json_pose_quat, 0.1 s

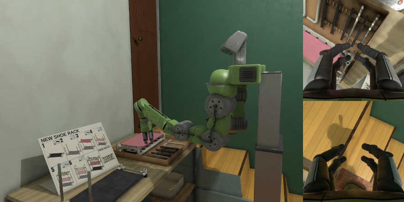R 331 -672 893, 26 -49 -83, -88 -47 0, 40, tips 18 -28 147, 18 28 147, -18 28 147, -18 -28 147. L 566 30 927, 3 -34 -94, -42 85 -32, 15, tips 18 15 147, 18 -15 146, -18 -15 146, -18 15 147. Base. Camera -138 1233 1373, 49 -86 -14, -87 -49 -3
{"right": {"position": [0.331, -0.672, 0.893], "rotation": [0.151, 0.821, -0.491, 0.250], "gripper": 0.040, "thumb": [0.018, -0.028, 0.147], "index": [0.018, 0.028, 0.147], "middle": [-0.018, 0.028, 0.147], "ring": [-0.018, -0.028, 0.147]}, "left": {"position": [0.566, 0.030, 0.927], "rotation": [0.023, 0.215, -0.961, 0.173], "gripper": 0.015, "thumb": [0.018, 0.015, 0.147], "index": [0.018, -0.015, 0.146], "middle": [-0.018, -0.015, 0.146], "ring": [-0.018, 0.015, 0.147]}, "base": [0.000, 0.000, 0.000]}

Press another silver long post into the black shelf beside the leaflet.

{"right": {"gripper": 0.041}, "left": {"position": [0.557, 0.008, 0.930], "rotation": [0.018, 0.151, -0.980, 0.125], "gripper": 0.014, "thumb": [0.018, 0.015, 0.146]}}
